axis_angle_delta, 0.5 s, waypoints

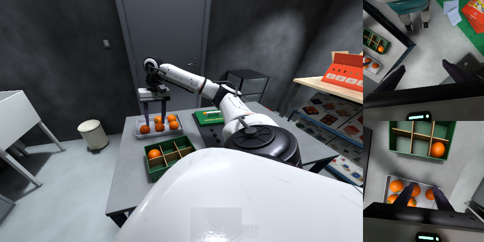R 439 -471 115, 6 8 -100, 67 74 9, 64. L 438 47 440, 0 0 -100, 0 100 0, 128. Base. Head -64 35. Camera 108 -79 475, 35 -73 -58, -90 -43 0

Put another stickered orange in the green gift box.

right position: 6.8 -11.2 -2.0; rotation: -0.81 0.59 -0.05 5.5
left rotation: 0.06 0.99 0.09 0.1
base: 0.0 0.0 0.0
